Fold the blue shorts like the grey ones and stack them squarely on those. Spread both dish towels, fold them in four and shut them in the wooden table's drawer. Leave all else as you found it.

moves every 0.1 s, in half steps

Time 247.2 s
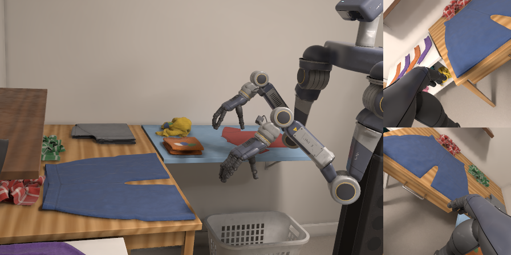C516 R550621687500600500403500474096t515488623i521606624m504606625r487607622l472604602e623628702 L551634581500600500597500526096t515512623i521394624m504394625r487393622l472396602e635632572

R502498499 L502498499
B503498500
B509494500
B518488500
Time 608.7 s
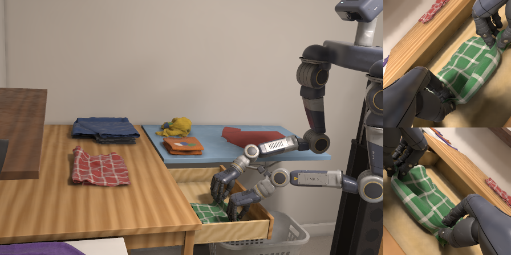C516 R545690653478596482425472440000t517538625i520553626m506552627r487548622l473548609e647632698 L557689614485599501599515494000t515464625i522449626m505450625r487453622l473452609e664634586

R486502495492500510500 L486502493500500506500
R486500495492500510500 L486502493500500506500
R485502498491500511500 L486500495502500508500
R484502496491500513500 L486502495502500508500
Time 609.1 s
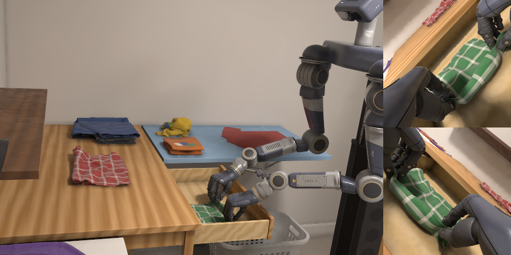C516 R541690652471593476427462442000t517538625i520553626m506553627r487548622l473548609e645632697 L553690613480598502598520494000t515464625i522449626m505450625r487453622l473452609e663634587

R489502497492500510500 L486502495500500506500
R496504501495502505500 L495504497499500504500
R504506501 L504506501
R509508502501500502500 L509506502
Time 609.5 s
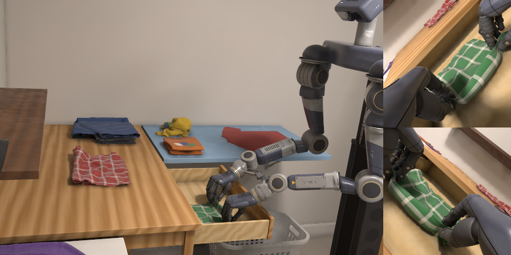C516 R540691651467591474429458444000t517538625i520554626m506553627r487548622l473548609e645632697 L552691612477597501597523494000t515464625i522449626m505450625r487453622l473452609e662634587

R509508502 L509508502
hold
R502504501
hold
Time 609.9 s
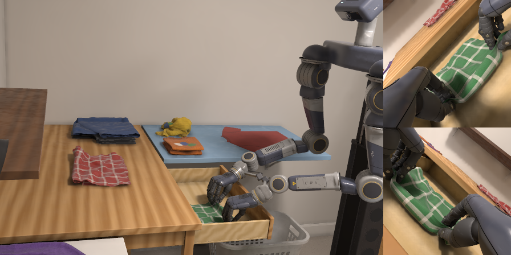C516 R540692651467591474429458444000t517538625i520554627m506553627r487548622l473548609e645632697 L552692613478597501597523494000t515464625i522449626m505450625r487453622l473452609e663634587

hold
R501496502501500498500i499478490l499501500 L502494499t504465483i497521490m500509495l499499500
R501492502t501522490i500489495m498496496r499507501l497508502 L502492499499500498500t502478490i498509496m500500498r499492501l498494501
R500488500503500497500t499496498i501509499m498509498r499520501l497519502 L502490499t500503499i500489501m500485501r499481501l497481502
